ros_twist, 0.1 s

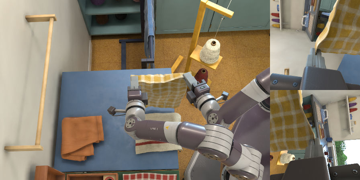R 405 -25 1205, 77 -58 -28, 17 -24 95, 2. L 577 85 1207, 50 -81 -31, -16 26 -95, 2. Base. Camera 286 494 2246, 24 -33 -91, -87 -49 -5

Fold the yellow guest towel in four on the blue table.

right_twist: {linear: {x: 0.000, y: 0.000, z: 0.000}, angular: {x: 0.00, y: 0.00, z: 0.00}}
right_gripper: {position: 0.003}
left_twist: {linear: {x: 0.000, y: 0.000, z: 0.000}, angular: {x: 0.00, y: 0.00, z: 0.00}}
left_gripper: {position: 0.003}
cmd_vel: {linear: {x: 0.000, y: 0.000}, angular: {z: 0.00}}
